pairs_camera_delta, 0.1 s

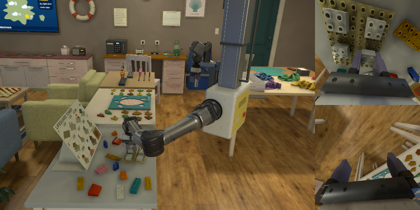R 311 -213 2091, -3 93 36, -56 28 -78, 94. L -160 264 1527, -3 93 36, -99 -6 8, 30. Base. Camera 832, 2 -93 -36

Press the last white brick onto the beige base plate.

R: position x=+0 y=+0 z=+0 | L: position x=+0 y=+2 z=+1 rotation rx=+0.1 ry=-0.1 rz=+0.0 grip=-30 | base forward=+0 left=+0 turn_left=+0.0
